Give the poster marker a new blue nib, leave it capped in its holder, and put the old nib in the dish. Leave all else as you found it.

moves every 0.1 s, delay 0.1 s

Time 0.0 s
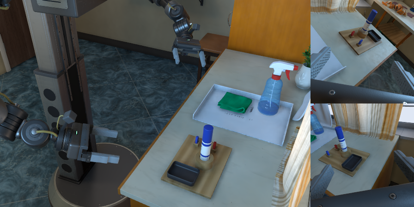C535 R471648409595529511515488402110e371575396 L535652540512537408405478479110e493605653

hold
B502500494
B507500479
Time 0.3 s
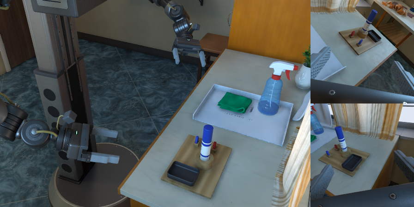C535 R471648409595529511515488402110e371575396 L535652539512537408405478479110e493605653

B513500461
R500501498 B517499448
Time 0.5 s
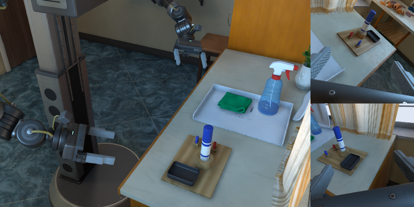C535 R467648407595529507511488401110e369575397 L536651535508537407404478483110e497605651

L501501497 B518499444
L500500498 B516499450
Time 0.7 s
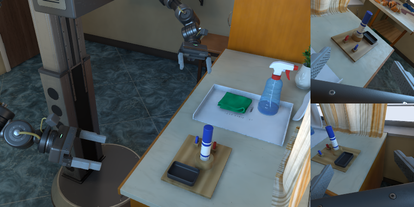C535 R460648401596529499503488401110e361574400 L539652523500537407403478491110e509605643

B512500465
R499499502 B505500485
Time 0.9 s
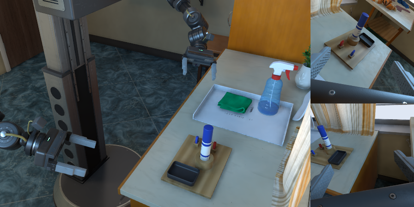C535 R453649397595529492496488401110e353574404 L541652512493537407403478498110e520606634

R501499502 L499500503
R501499502
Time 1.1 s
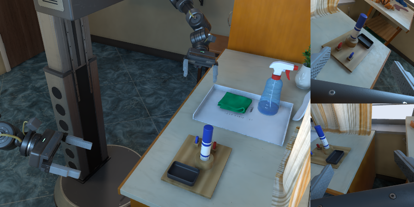C535 R451649396595529491494488401110e351574405 L541652510492537408403478500110e524606630

R500499501
hold
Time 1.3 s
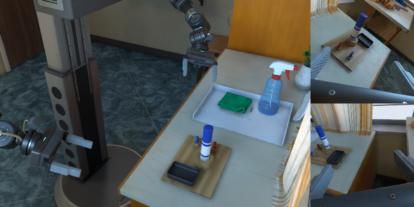C535 R451648397595529491494488401110e351575405 L541652511492537407402478500110e524606631

L501500499
hold
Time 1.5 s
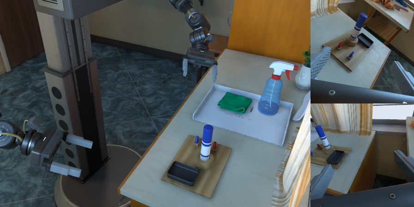C535 R452648397595529491494488401110e351575405 L541652511492537407402478499110e524606631

hold
hold
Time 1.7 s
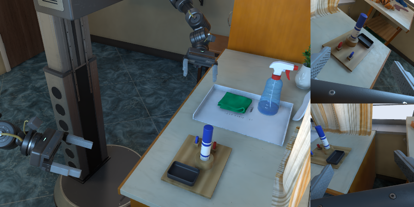C535 R452648397595529491494488401110e351574405 L541652511492537407402478499110e524605631

hold
hold
R500502500 L500502500
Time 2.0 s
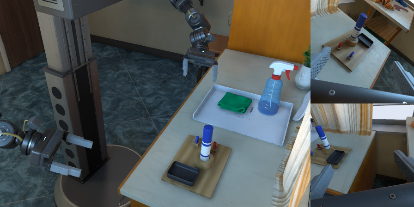C535 R452648397595529491494488401110e351574405 L541652511492537407402478499110e524605631

R500508500e500508500 L500508500e500508500
R500516500e500517500 L500516500e500517500
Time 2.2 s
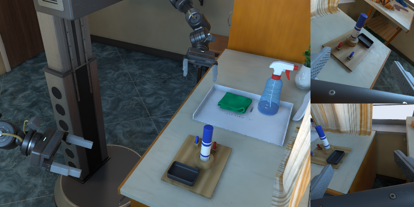C535 R452649397595529491494488401110e351575405 L541652511492537407402478499110e524606631

R500522500e500522500 L500522500e500523500
R500521500e500521499 L500521500e500522500
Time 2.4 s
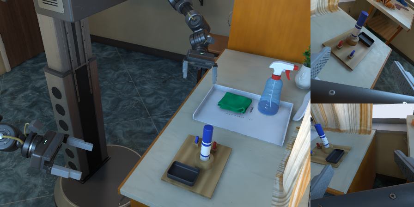C535 R452652397595529491494488401110e351578405 L541655511492537407402478499110e524609631

R500517500e500517499 L500517500e500518501
hold
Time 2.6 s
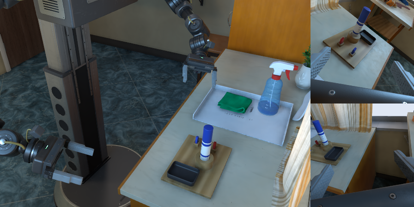C535 R452656397595529491494488401110e351582405 L541660511492537407402478500110e524613631

hold
hold
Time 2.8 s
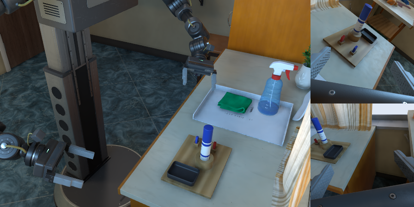C535 R452659397595529491494488401110e351585405 L541662511492537407403478499110e524616631

hold
hold
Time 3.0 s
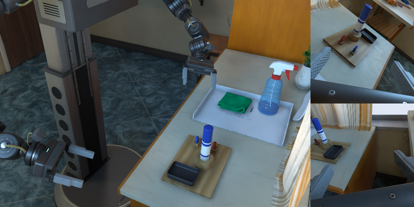C535 R452658397595529491494488401110e351585405 L541662511492537407402478499110e524616631

R510500506501500501460 L500502496500501500460
R521500513501501502460 L500503490500501499460
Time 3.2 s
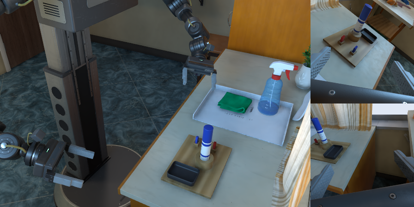C535 R452659397595529491494488401110e351585405 L541662511492537407402478500110e524616631

R535500521502502504460 L501504482500502498460
R545500528503503506460 L502506474500503497460
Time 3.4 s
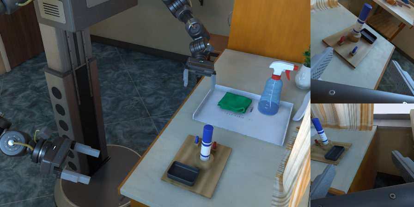C535 R457659400595531490494489401095e352586405 L541663509491537408402479501095e524617629

R550500531503503506468 L503507469499504496471
R550500531503503506500 L502509467499504496500
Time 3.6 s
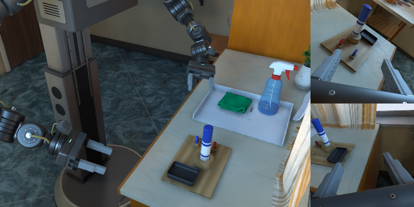C535 R467658406593535489492491401066e354591406 L542664503490537408402481503066e526619624

R550500531503502506500 L503508466500504495500
R550499532503502506500 L502508465500504495500
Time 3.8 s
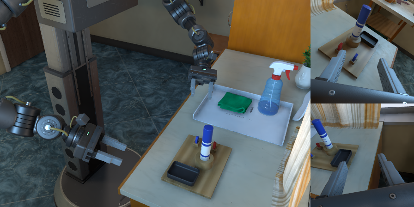C535 R477659412591539488490493401056e358599409 L542666496488536408401484506058e527621618

R549499532503503506500 L503508465500504496500
R550499531503503506500 L502509465500505496500
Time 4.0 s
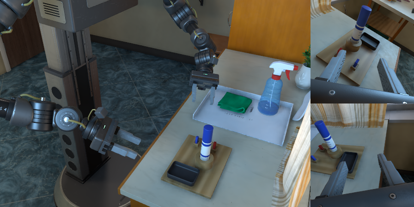C535 R487659419589543487488494401056e364608411 L543667489487537408401487509058e529623611

R549499531503503506500 L503508466499505496500
R550500531503503506500 L502509466499504496500
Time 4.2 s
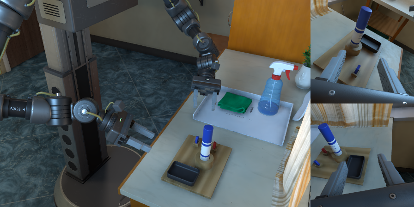C535 R498658425587547486486496401056e373616415 L543669482485537408401490513058e531625603

R550500532503502506500 L502509466500504496500
R549500531503502506500 L502508466500504495500
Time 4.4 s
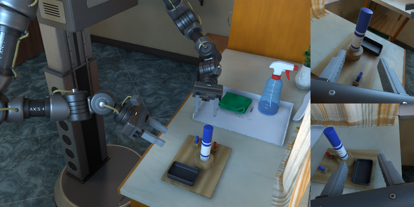C535 R508658432585551485484497401056e383624420 L544671475483537408401493515058e532625595

R549499531503503506500 L502508468500504495500
R548499531503503506500 L502507471500503496500
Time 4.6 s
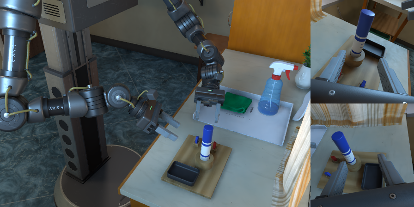C535 R518658438582555485483498401056e395630425 L544673468481537409402497519058e534625588

R540499525502502505500 L502505479500502498500
R529499519501501503500 L501503486500502498500
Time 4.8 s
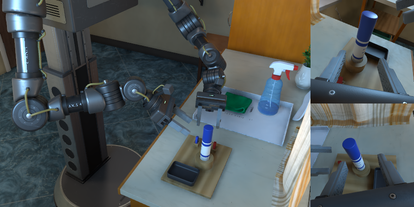C535 R528658444580558484481500402056e407634431 L545674462480537409402499521058e535625581

R514500510501501502500 L500501494500501499500
R504500504 L500500498
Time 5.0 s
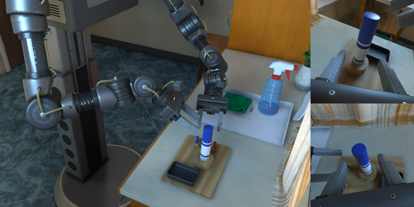C535 R533658447579560484480500402056e415636434 L545675460480537410402500522058e535624577

hold
hold
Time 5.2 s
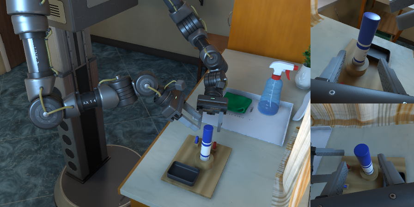C535 R533658448578560484480500402056e417636435 L545675460480537410402500522058e536624576

hold
R506504499 L498504490
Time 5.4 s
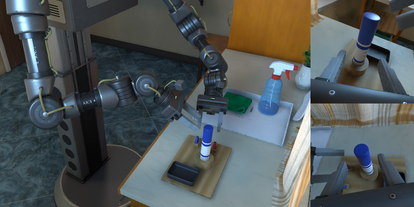C535 R533658448578560484480500402056e417636435 L545675460480537410402500522058e536624576

R513509497 L495508479
R520515495 L492512468
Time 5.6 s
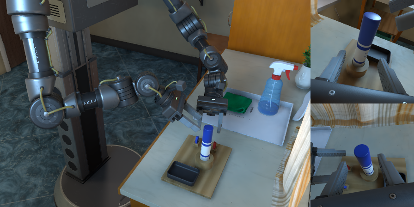C535 R535659448578560484480500402056e417636435 L544676457480537409402500522058e535624575

R524519494 L492514465
R522517495 L492513467
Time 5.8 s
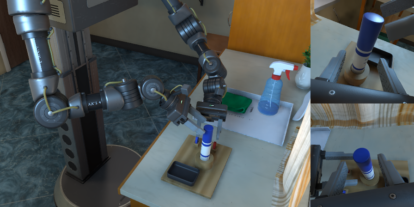C535 R539663446578560484480500402056e420636436 L543678450479537409402500522058e534624568

R517512497 L494510474e497493468
R508507499 L496505486
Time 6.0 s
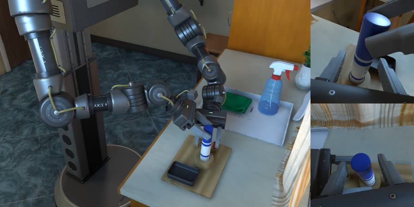C535 R544666445578560484480500402056e424636437 L541681444479537409402500522058e532623559

R503502500 L499501495
hold
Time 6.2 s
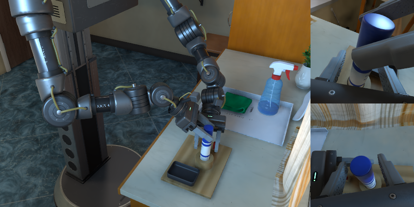C535 R545667445578560484480500402056e426636437 L540682441480537410402500522058e532622554

R500499500500500500460 L500500500500500500460
R500500500500500500460 L500500500500500500460
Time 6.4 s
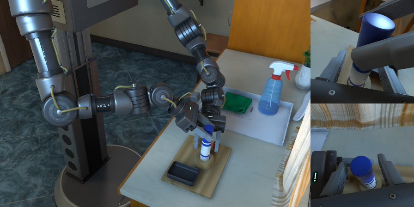C535 R545667445578560484480500402056e426636437 L541682441480537410402500522058e532622554

R500500500500500500460 L500500500500500500460
L500499500500500500460
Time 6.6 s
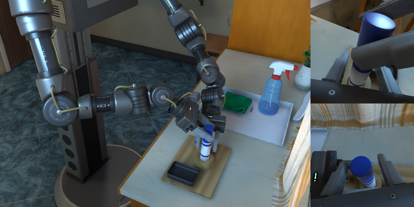C535 R545667445578560484480500402049e426636437 L541682441480537410402500522040e532622554

R499500500500500500460 L500499501500500500467
R499500500
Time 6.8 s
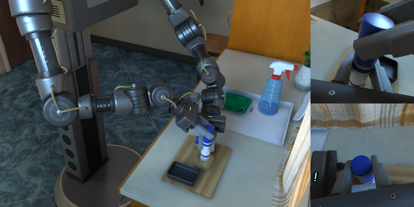C535 R545667445578560484480500402031e426636437 L541682441480537410402500522031e532622554

hold
L500500500
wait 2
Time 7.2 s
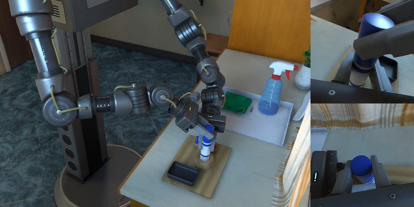C535 R545667445578560484480500402031e426636437 L540682441480538410402500522031e532622554

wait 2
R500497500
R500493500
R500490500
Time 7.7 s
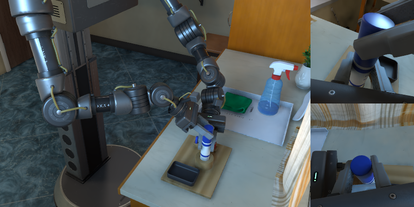C535 R545667445578560484480500402031e426636437 L540682441480537410402500522031e532622554

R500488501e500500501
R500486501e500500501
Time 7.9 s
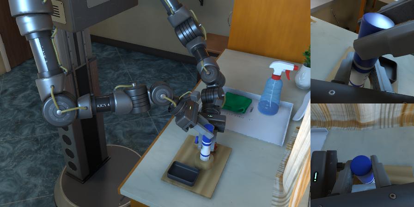C535 R545666445578560484480500402031e426635437 L540681441480537409402500522032e533622554

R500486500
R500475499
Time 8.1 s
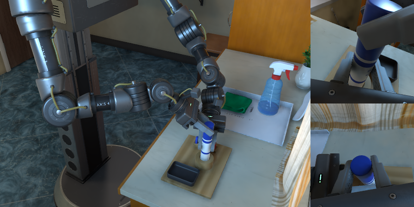C535 R545663445578560484480500402032e426635437 L541682441480537410402500522032e532622554

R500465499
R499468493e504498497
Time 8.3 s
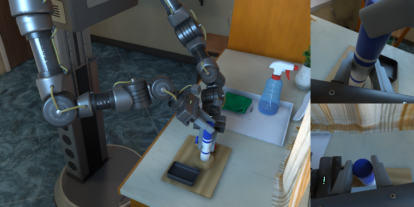C535 R545659445578560484480500402033e427635436 L541682441480538410402500522031e532622554

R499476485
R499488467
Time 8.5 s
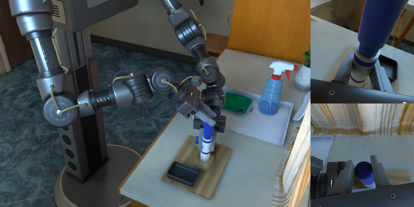C535 R545652445578560484480500402031e428634435 L540682441480537410402500522031e532622554

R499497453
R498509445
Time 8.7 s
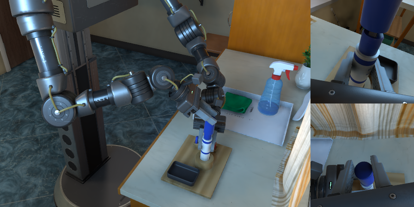C535 R545649440578560485480501402031e428634434 L540681441480538410402500522031e532622553

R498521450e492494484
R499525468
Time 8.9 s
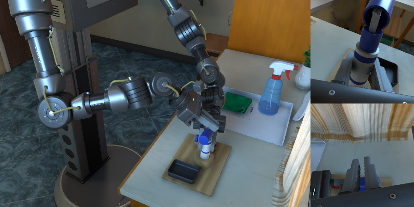C535 R545650428578560484480500402003e426632430 L540681441480537409402500522031e532622554

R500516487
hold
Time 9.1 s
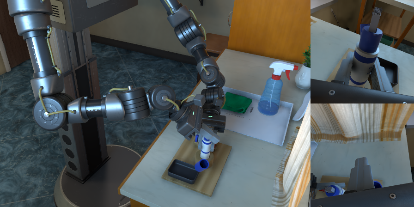C535 R544655421578560484480500402000e425632428 L540681441480537409402500522031e532622554

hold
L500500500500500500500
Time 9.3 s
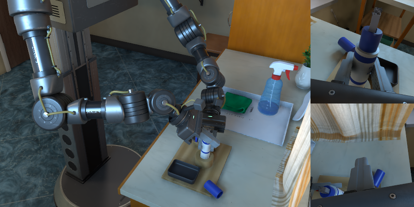C535 R544656420578560484480500402000e425632428 L540681441479536409402500522031e532622554

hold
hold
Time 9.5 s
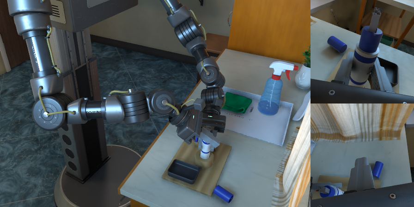C535 R544656420578560484480500402000e425632428 L540681441480536409402500522031e532622554

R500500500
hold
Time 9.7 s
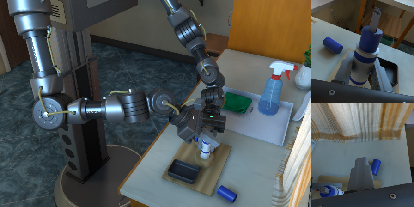C535 R544656420578560484480500402000e425632428 L540681441479536409402500522031e532622554

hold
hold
